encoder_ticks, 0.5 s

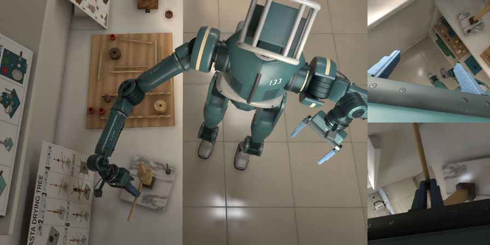R joints 60 46 -48 55 -74 80 2, 594 -314 204, 20 69 -70, 1 -72 -70, 9. L joints 133 75 -82 135 -64 89 -144, 313 218 474, 46 -27 -85, -52 -85 -1, 110. Torso joints 490. Base. Camera 771 -76 1614, -34 -10 -94, -30 95 1
2726,2571,1507,2674,1206,2962,2069,9,3563,2904,1118,3587,1322,3060,405,110,490,0,0,2048

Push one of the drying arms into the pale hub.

2702,2602,1510,2733,1212,2948,2092,0,3562,2904,1118,3587,1322,3060,405,110,490,0,0,2048
